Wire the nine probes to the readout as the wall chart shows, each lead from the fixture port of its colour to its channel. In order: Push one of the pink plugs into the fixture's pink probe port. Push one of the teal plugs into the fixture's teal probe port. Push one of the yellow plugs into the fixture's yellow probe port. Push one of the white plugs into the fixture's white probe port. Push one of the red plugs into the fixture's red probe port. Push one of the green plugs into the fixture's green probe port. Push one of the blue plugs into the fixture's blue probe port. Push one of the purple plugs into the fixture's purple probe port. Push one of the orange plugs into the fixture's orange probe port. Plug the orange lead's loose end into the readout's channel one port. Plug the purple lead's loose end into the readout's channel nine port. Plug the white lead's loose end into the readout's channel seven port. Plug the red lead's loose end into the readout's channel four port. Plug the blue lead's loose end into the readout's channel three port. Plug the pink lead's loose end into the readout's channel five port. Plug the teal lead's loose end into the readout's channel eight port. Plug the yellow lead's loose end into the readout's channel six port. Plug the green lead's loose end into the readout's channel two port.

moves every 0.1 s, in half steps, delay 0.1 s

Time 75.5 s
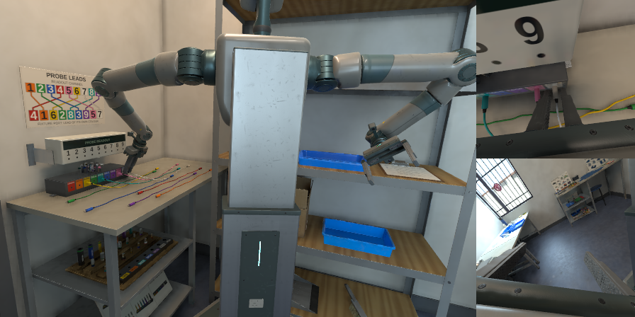C512 R625547445475533409431559541128e680461466 L344599600454587516534500594021e359481528

L510474496
L523454488500498500500
L537444470500488500500
L546448448500474500500
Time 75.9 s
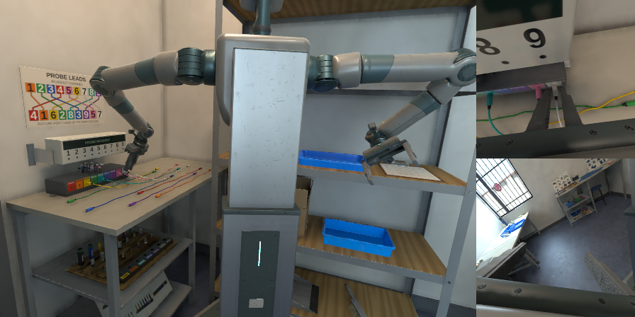C512 R625547445475533409431559541128e680461466 L346594599454587516533500594021e359480527

L550462438500462500500e495486491
L546478432498456499500e500494500
L541490435498454499500e503498508
L538494436498454499500e504500510
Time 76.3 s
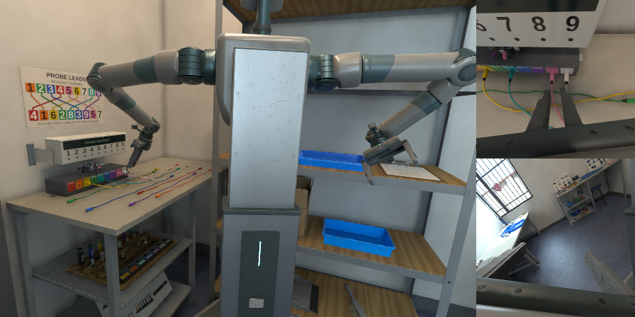C512 R625547445475533409431559541128e680461466 L355588588452588506512500599021e357477524

L535496439499452502500
L534498440499452502500
L533500442499452502500
L533502442500454500500
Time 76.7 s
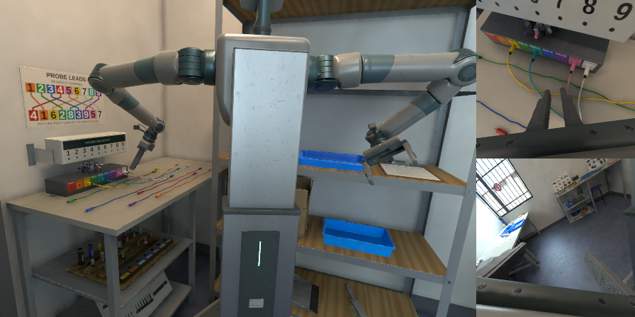C512 R625547445475533409431559541128e680461466 L361587578452587491482500598021e358477525

L532502444498454499500
L532502444498454499500
L532502444498454499500
L535504443500454500500
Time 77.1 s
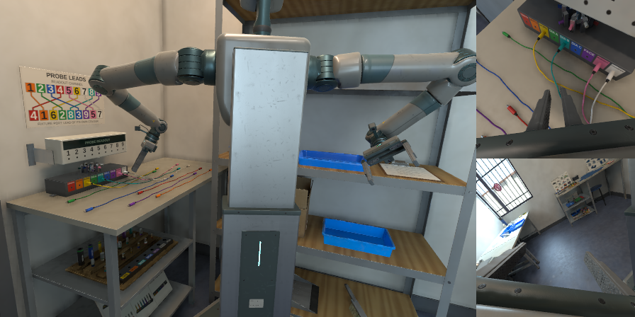C512 R625547445475533409431559541128e680461466 L367588568457587478455500590021e358479526

L535506443499452502500
L535506443499452502500
L536506441497454501500
L538508440498454499500
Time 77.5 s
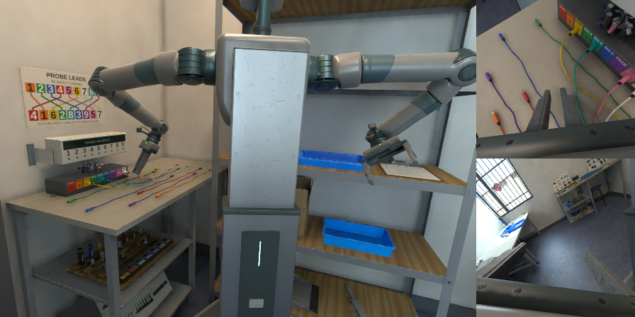C512 R625547445475533409431559541128e680461466 L373589558464587466431500573021e358481525

L540512436498454499500e495502487
L541516433500454500500
L545524430500456500500
L544528432500462500500
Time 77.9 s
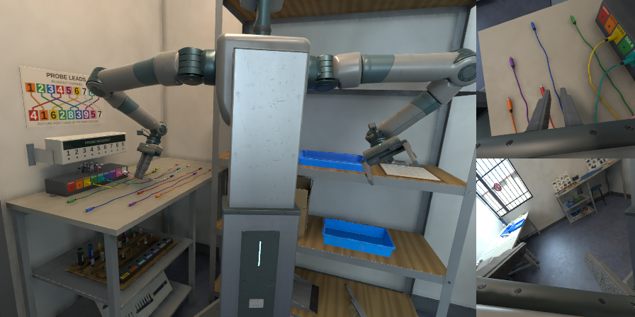C512 R625547445475533409431559541128e680461466 L381591547475587457414500551021e357482522

L531522452500476500500
hold
hold
L502500496
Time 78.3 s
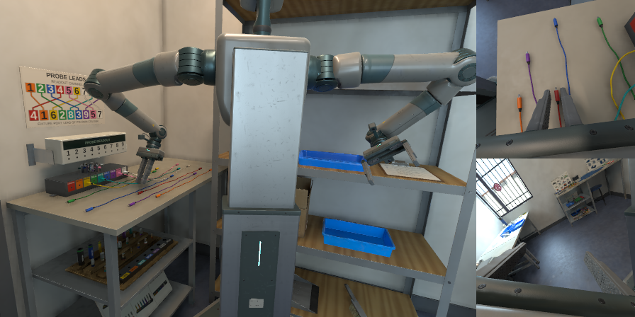C512 R625547445475533409431559541128e680461466 L386595540481587454408500538021e356484520

hold
L499504497
L498528499
L496552498
L498562499500502500500
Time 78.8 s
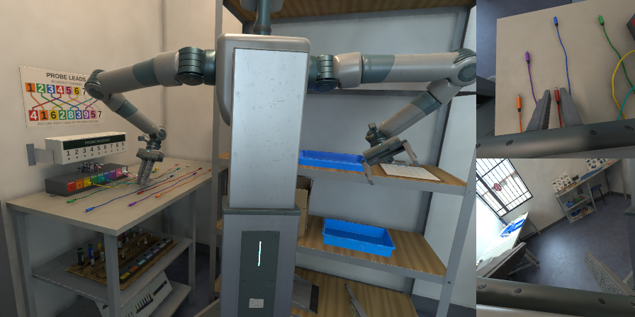C512 R625547445475533409431559541128e680461466 L385598540481587454408500538021e357484520

L498554499
L501532498
L501514498
hold
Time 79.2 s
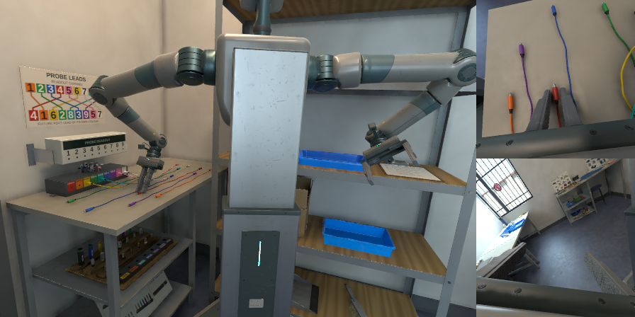C512 R625547445475533409431559541128e680461466 L385607540481586453408500539021e359489524

hold
hold
L501500498501500498478
hold
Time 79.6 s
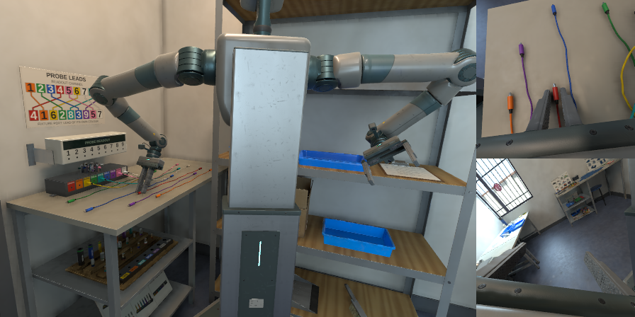C512 R625547445475533409431559541128e680461466 L385607540480586454408500539021e359490524

hold
hold
hold
hold
L484476491500510500500
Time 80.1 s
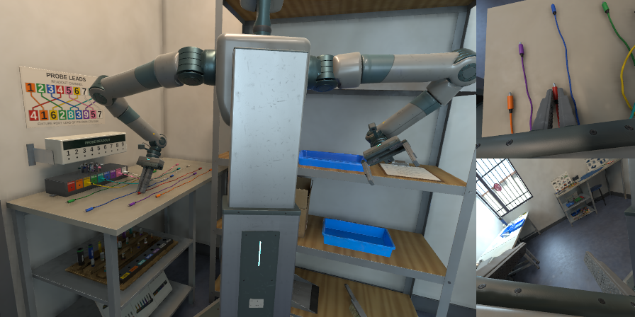C512 R625547445475533409431559541128e680461466 L385607540481587454408500539010e359489524

L468452484500520500500
L448442478500532500500
L439450474500538500500e476462449
L435464473499542502500e479464452
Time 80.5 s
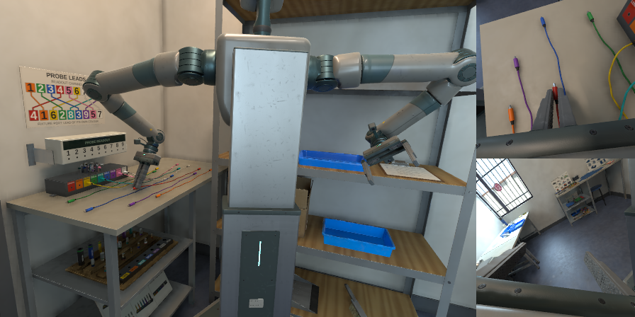C512 R625547445475533409431559541128e680461466 L379599537475587457414500551010e356485518

L437472475499542502500e480470448
L438478478500542500500
L439482479500544500500
L440486477500544500500
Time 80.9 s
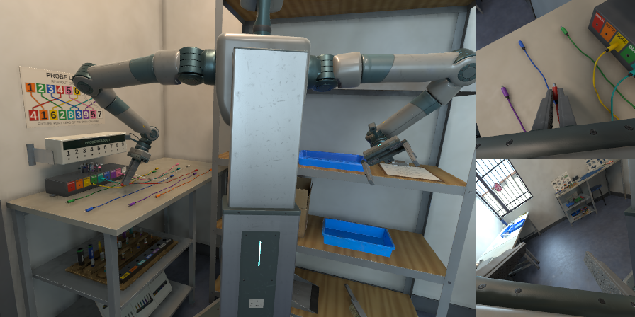C512 R625547445475533409431559541128e680461466 L369595534466587464428500569010e353480509

L442488478500544500500
L443490480500544500500
L444490483502544501500
L444492483502544501500
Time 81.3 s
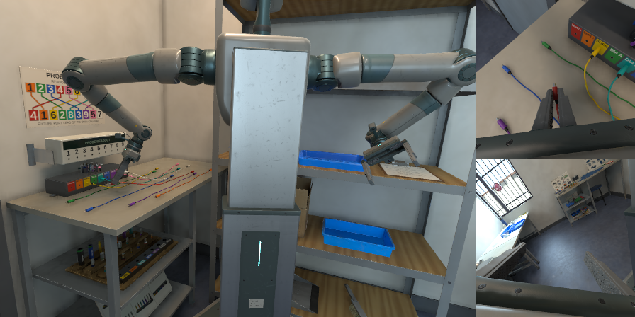C512 R625547445475533409431559541128e680461466 L359593530458587474449501586010e350477497

L445494481500542500500
L445496481500542500500
L444496483500544500500
L444498483502544501500
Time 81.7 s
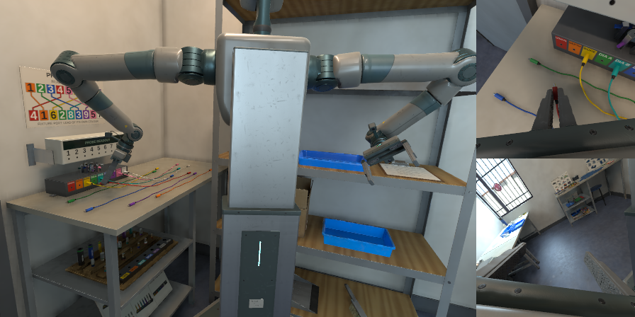C512 R625547445475533409431559541128e680461466 L348592527452587488477501597010e349474485

L442500484502544501500
L441504486501542498500
L437506484501542498500
L435510485501544498500
